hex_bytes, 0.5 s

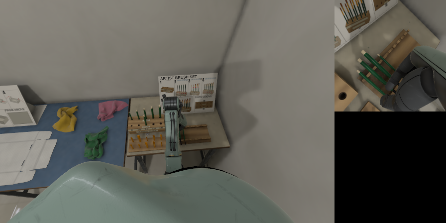R 28 775 440, -42 90 -6, 88 43 21, 3, tips 19 40 149, 21 72 150, 8 53 90, -13 49 80. Base. Head 40 54. Camera 1677, 0 81 58, 100 0 0

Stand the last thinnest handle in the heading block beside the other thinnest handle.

85BC0D91790A4B98CEF9A800800800800800800800800800800800800800800800800800
